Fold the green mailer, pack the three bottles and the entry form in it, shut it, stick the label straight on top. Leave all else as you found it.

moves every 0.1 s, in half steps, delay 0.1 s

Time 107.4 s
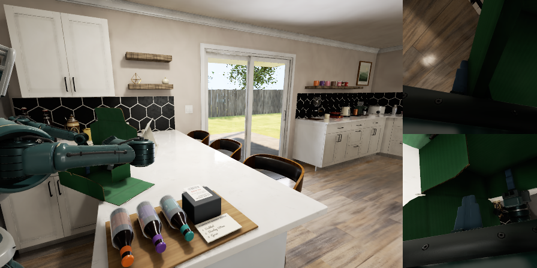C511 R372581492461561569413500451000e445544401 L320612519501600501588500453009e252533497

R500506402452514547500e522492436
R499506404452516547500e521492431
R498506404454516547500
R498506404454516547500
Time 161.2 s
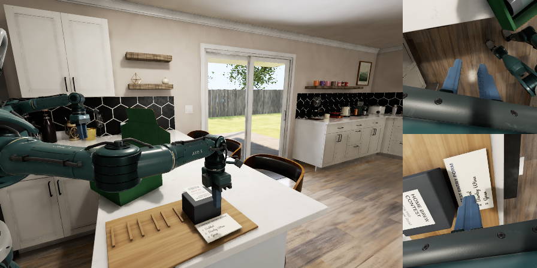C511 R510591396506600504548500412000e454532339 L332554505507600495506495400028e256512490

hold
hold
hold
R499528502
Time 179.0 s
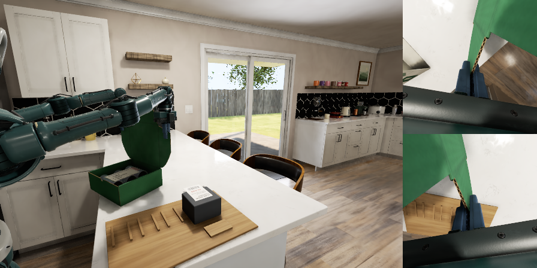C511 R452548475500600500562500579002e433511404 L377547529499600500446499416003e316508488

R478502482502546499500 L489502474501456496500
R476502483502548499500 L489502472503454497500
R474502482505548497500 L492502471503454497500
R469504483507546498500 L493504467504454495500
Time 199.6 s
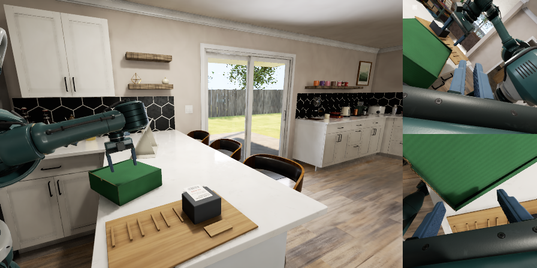C511 R410576451516599499586487549088e444512391 L329554490581500441450449430014e238570464

R615486488507564467460e506482479
R614486486507564467500
R612486483507564467500
R612488483507562467500
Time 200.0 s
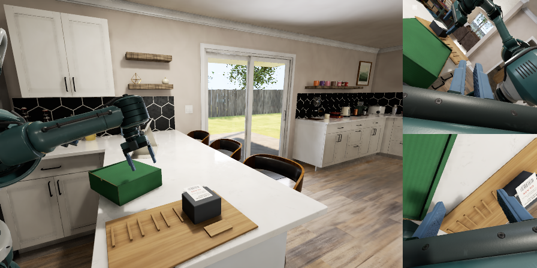C511 R434574449536593492593464504087e446509386 L329554490581500441450449430014e238570464

R612486483508562465462
R611486483508562465500e496498507
R609486482507564467500e494502513
R608486484509564467500e492506521
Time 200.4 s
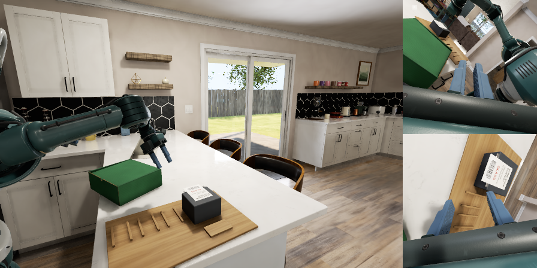C511 R458571445550584476574445462051e446509385 L329554490581500441450449430014e238570464

R604496483509560467500
R581534485505548474500
R555568490503532482500
R528558497501516490500
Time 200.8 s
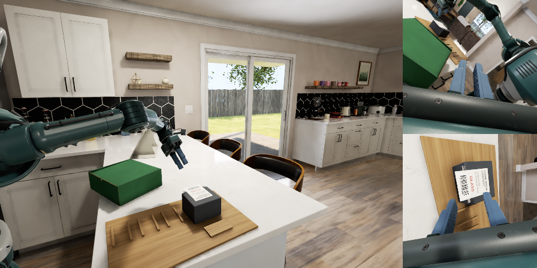C511 R478574442552575460541436435044e444513390 L329554490581500441450449430014e238570464

R508524500501504496500
hold
hold
R501518498
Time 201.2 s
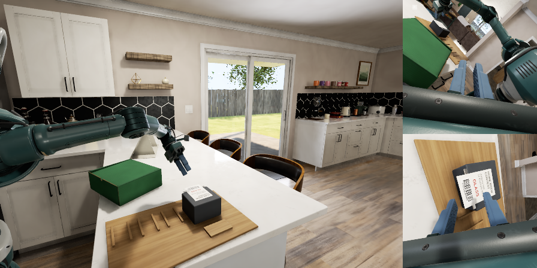C511 R480579442553574458536436433044e444518393 L329554490581500441450449430014e238570464

R504536493
R507544489
R512540487
R517538484e504512493
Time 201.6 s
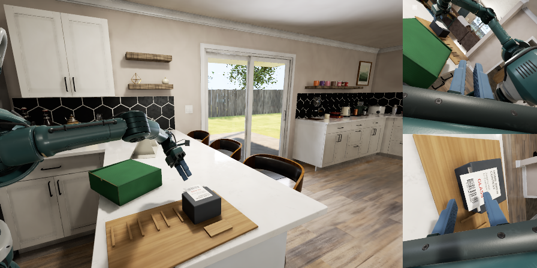C511 R481586441553574458537436433044e444521392 L329554490581500441450449430014e238570464

R519532483500500500491
R514514487
R507498491500500500491
R502488494
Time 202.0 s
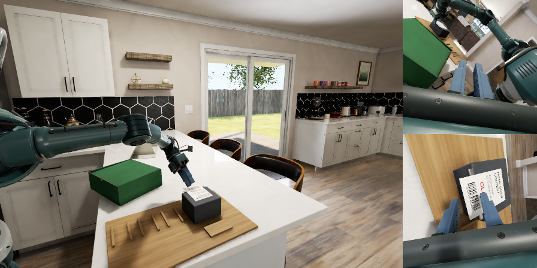C511 R484591438553574458537436433031e445523391 L329554490581500441450449430014e238570464

R502488494500500500491
R504488495
R504488495500500500491
hold
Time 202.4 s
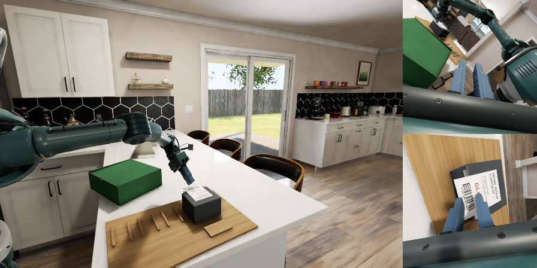C511 R485588437553574458537436433016e446522390 L329554490581500441450449430014e238570464

R501498498500500500495
hold
R500500500500500500497
hold
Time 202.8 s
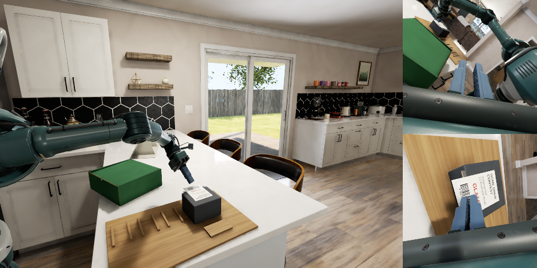C511 R485588436553574458537436433000e446521389 L329554490581500441450449430014e238570464

hold
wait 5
R497498503500500500540
R494496507500500500540
R493496511500498500540
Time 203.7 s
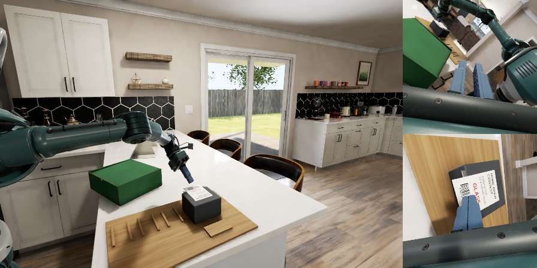C511 R485587437553574458537436433004e446521389 L329554490581500441450449430014e238570464

R493498511500498500536
R493498509
R494500507
R502510499
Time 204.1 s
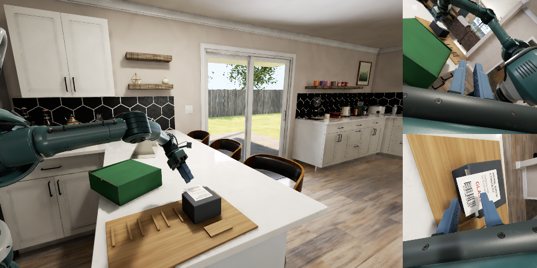C511 R483587439553574459537436433040e446521390 L329554490581500441450449430014e238570464

R513522489
R522530481
R522528481500500500491
R513516489
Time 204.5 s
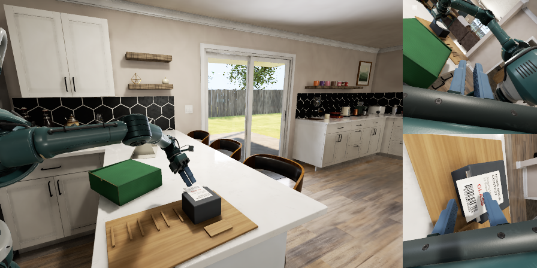C511 R486591436553574459537436433044e446523390 L329554490581500441450449430014e238570464

hold
R501494498500500500491
R501490496
R504488493500500500491
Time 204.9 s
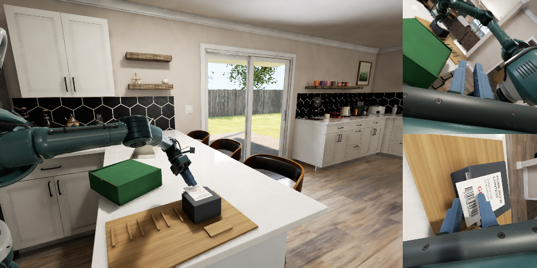C511 R487592436553574459537436433027e447524389 L329554490581500441450449430014e238570464

R505488491
R508490488498502499491
R505492489
R505498489498500499496
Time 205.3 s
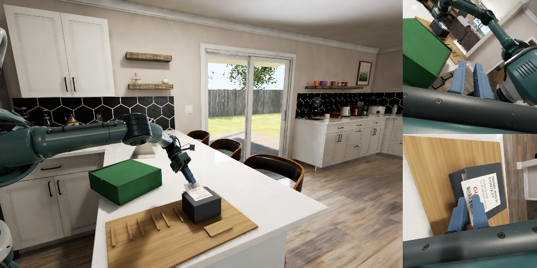C511 R487589436553574459537436433010e447522388 L329554490581500441450449430014e238570464

R505502491
R502500499500500500497
hold
hold
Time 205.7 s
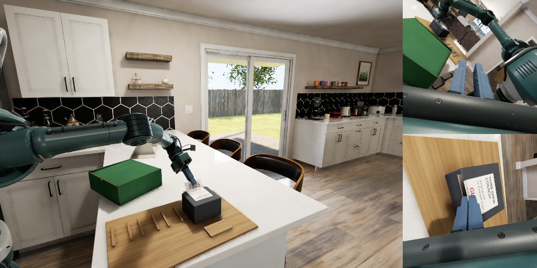C511 R488589434553574459537436433000e448522387 L329554490581500441450449431014e238570464

hold
R492484508e495486509
R484468514
R478460519
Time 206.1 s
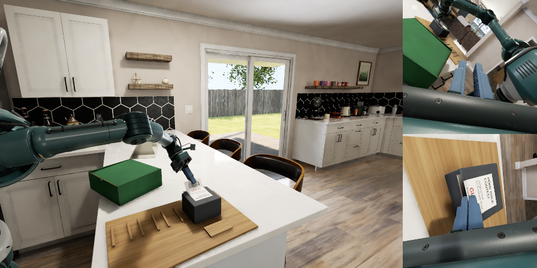C511 R487587435553574459537436433000e447521387 L329554490581500441450449430014e238570464

R481462516
R482462514
R481458516
R479436515500494500500
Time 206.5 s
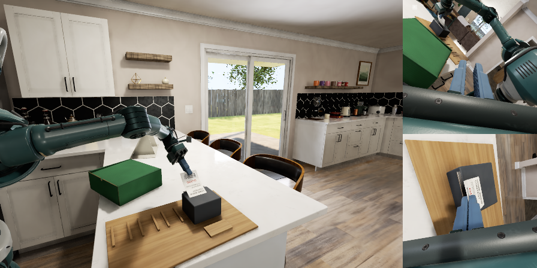C511 R483578438553574459537436433000e446517388 L329554490581500441450449430014e238570464

R472420517500482500500
R449438525500462500500e498448479
R423472537500446500500
R411494546498436499500
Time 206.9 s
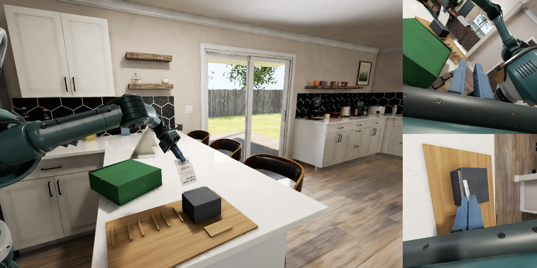C511 R474565443560574470549436441000e445508386 L329554490581500441450449430014e238570464

R408498549500434500500
R406500547500434500500
R406498547500434500500e493482502
R404500548500434500500e490482506
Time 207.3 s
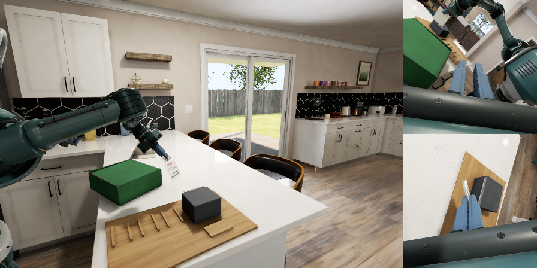C511 R454565452568573501570435471000e445504384 L329554490581500441450449430014e238570464

R404500548500436500500e492486508
R402500548500434500500e492490508
R400498547500434500500e491492510
R398500547500434500500e490496514
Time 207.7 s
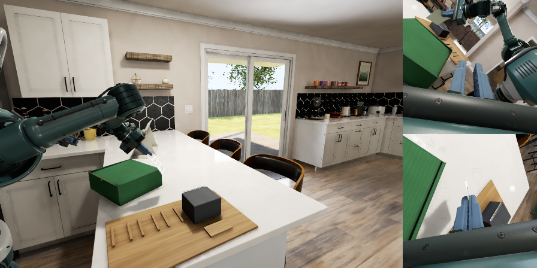C511 R433565462561572533575434507000e443501386 L329554490581500441450449430014e238570464

R398498547500434500500e492496512
R397498544500434500500e492498514
R395500544500434500500e491500516
R395500544500434500500e491502518
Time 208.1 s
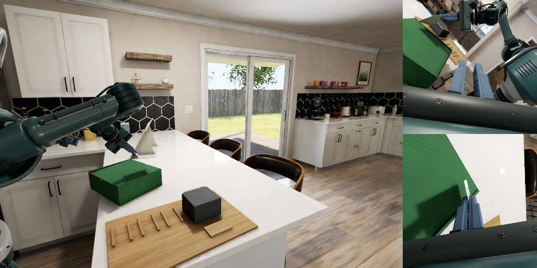C511 R411564471540572557562433540000e441500389 L329554490581500441450449430014e238570464

R402500539500438500500e491506518
R437498524500462500500e495504511
Re497500503
R499500502499498502500
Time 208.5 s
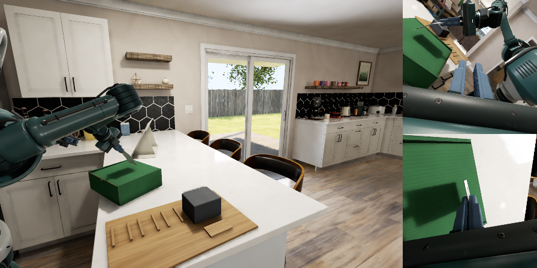C511 R394564477518572567544433560000e439501393 L329555490581500441450448431014e238570464

hold
hold
hold
hold
R499524504
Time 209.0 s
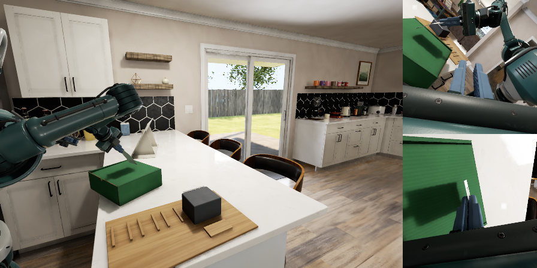C511 R395564477517572567544433560000e439500392 L329554490581500441450449430014e238570464

R496546505501502498500
R490554497503502497500
R483550485507502496500
R481550478508500494500
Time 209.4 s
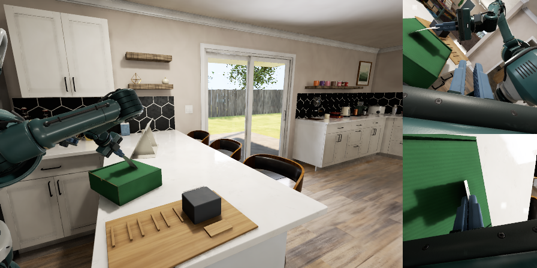C511 R394571477519571568544432559000e439505396 L329554490581500441450449430014e238570464

R481548478508500494500
R484550481505500495500e492532523
R488548484505500497500
R494530492
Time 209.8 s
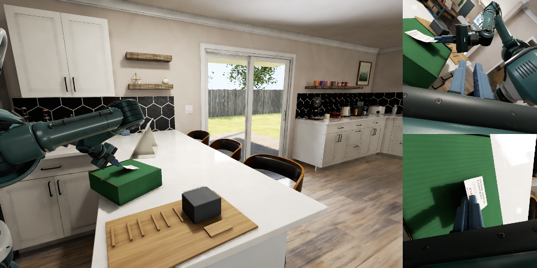C511 R390582473522567571542428555000e438513400 L329554490581500441450449430014e238570464

R497512495
hold
R499500498
R499500498495500503514
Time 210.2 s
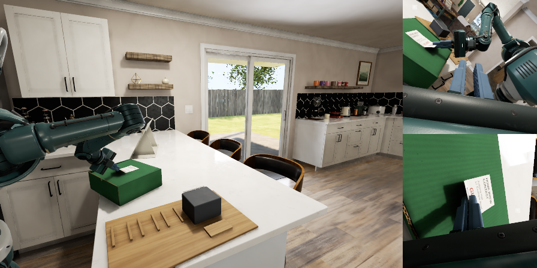C511 R389586472522565572541426554000e437516401 L329554490581500441450449430014e238570464

R499500498480502511500
R501496498467504520517
R499498498458506524500
R499500498455506521513
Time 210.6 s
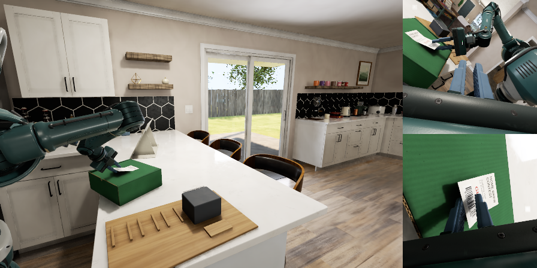C511 R389586472518575563547437562023e438513400 L329554490581500441450449430014e238570464

R499502498453508518500
R497504497452508518516
R497508497452506518500
R497512497452504518515
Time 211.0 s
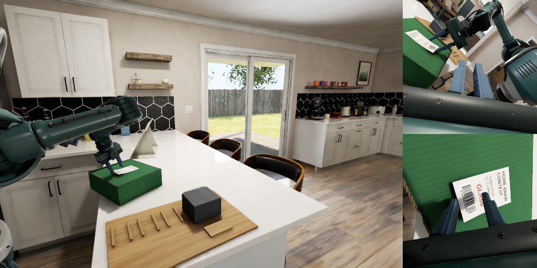C511 R389586471509594534557467575044e435510402 L329554490581500441450449430014e238570464

R499514498452502516500
R499512498456502517500
R499510498472500513500e479520525
R501510498486500506500
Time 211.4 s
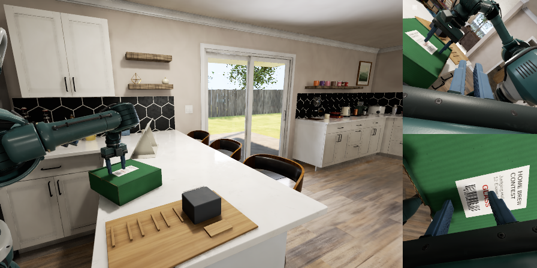C511 R389588471498600500561501579059e430516409 L329554490581500441450449430014e238570464

R502510501
R503510503498500501500
R509508511
R517506521
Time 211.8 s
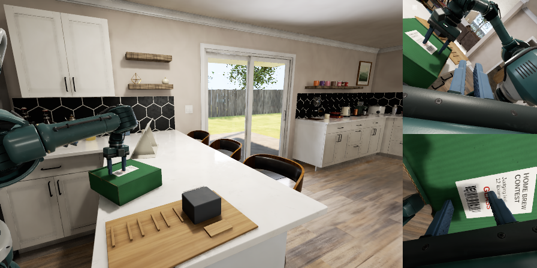C511 R389590471495600494560508579059e428517411 L329554489581500441450449430014e238570464

R524508532
R528508535
R530508535
R529508531
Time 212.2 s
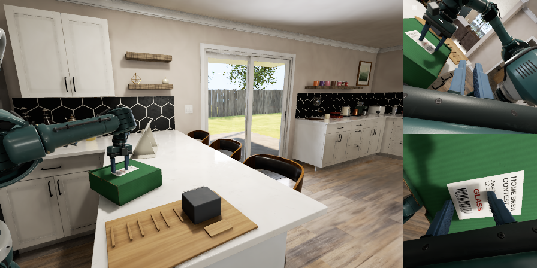C511 R391589475494600493560509580058e427519412 L329554489581500441450449430014e238570464

R523510523505502495500
R515514513511502491500
R511514507514502487500
R509514505513502489500
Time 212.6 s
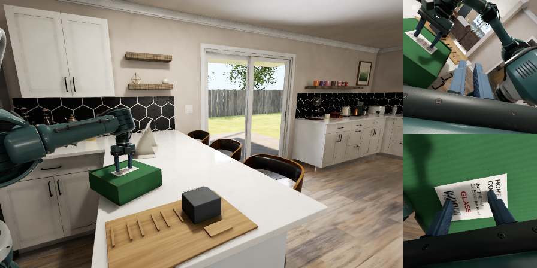C511 R394590479497600496560505580058e426520413 L329554489581500441450449430014e238570464

R509512505508500492500e503490497
hold
hold
hold
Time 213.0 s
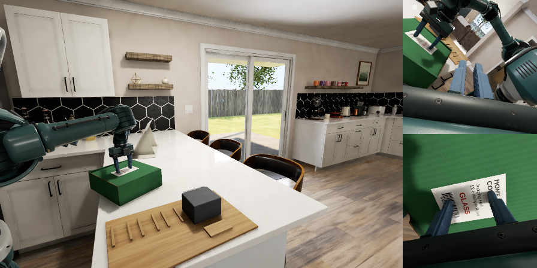C511 R394590479502600503560497580058e427517412 L329554489581500441450449430014e238570464

R508470502500502500500
R510434501
R516412488
R524416473e520450466
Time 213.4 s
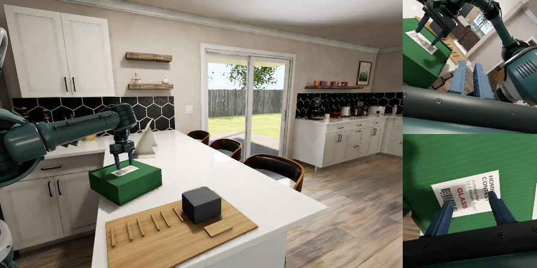C511 R396584480502600503561497580059e428514411 L329555490581500441450448431014e238570464

R535424464
R540430459
R541432455
R538436459
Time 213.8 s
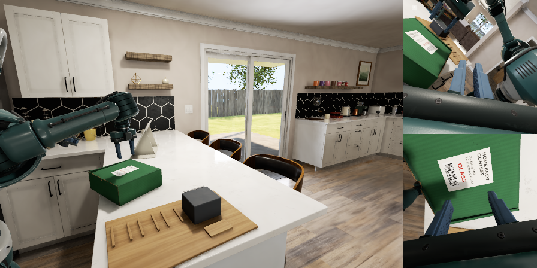C511 R402568473502600503560496580059e433505402 L329554490581500441450449431014e238570464

R524460473
hold
R500500500
hold
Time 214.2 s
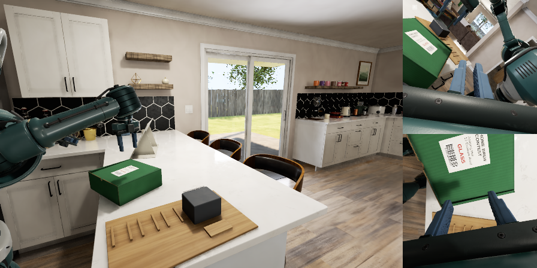C511 R408559467502600503560496580059e437501396 L329554490581500441450449430014e238570464

L501500498500500500540
L501500498500500500540
L500500500500500500540
L499500502500500500532
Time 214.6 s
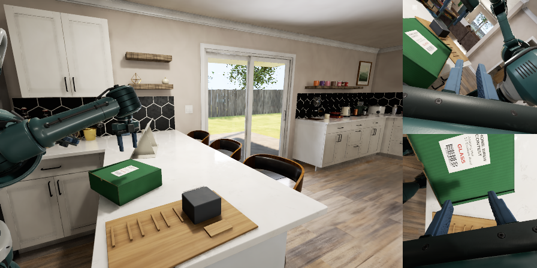C511 R408559467502600503560496580059e437501396 L329554489581500441450449430028e238570464

hold
hold
hold
hold
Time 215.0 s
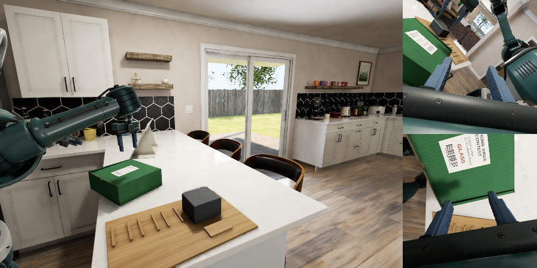C511 R408559467502600503560496580059e437502396 L329554490581500441450449430060e238570464

hold
hold
hold
hold
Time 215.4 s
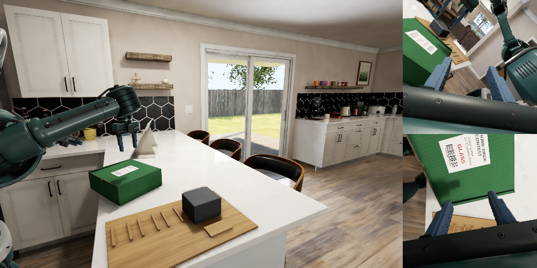C511 R407559467502600503560496580059e437502396 L329554490581500441450449430060e238570464

hold
hold
hold
hold
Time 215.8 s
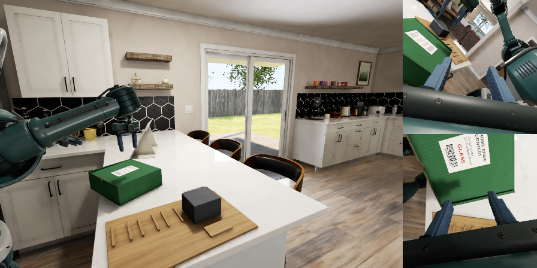C511 R407559467502600503560496580059e437502396 L329554490581500441450449430060e238570464

done
